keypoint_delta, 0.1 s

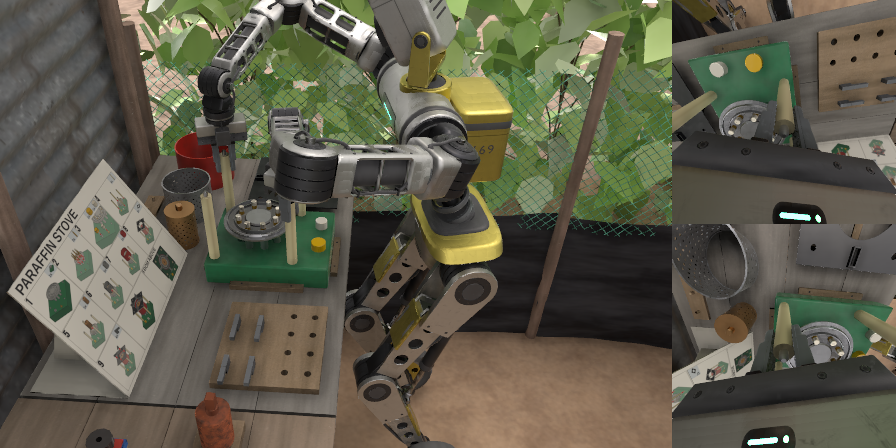R -257 767 1237, 0 100 0, 97 0 25, 22. L -94 765 1049, 0 100 0, -45 0 -89, 22. Base. Camera 947, 0 60 80, 100 0 0

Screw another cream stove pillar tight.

R499500500488500498511500504 L500500500495500489505500511 B500500500
